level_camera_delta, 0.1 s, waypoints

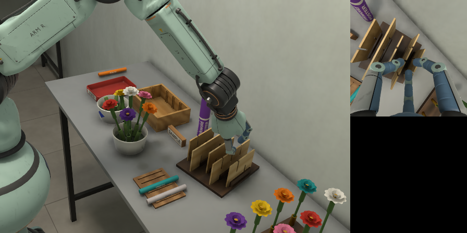R 221 671 877, 32 89 33, 72 0 -69, 23, tips 0 -19 147, 17 10 146, -17 10 146. Base. Camera 1600, 5 56 83, 100 -8 0

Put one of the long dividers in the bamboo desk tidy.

R503508504500500500501t500500500i500500500m500500500 B500500500
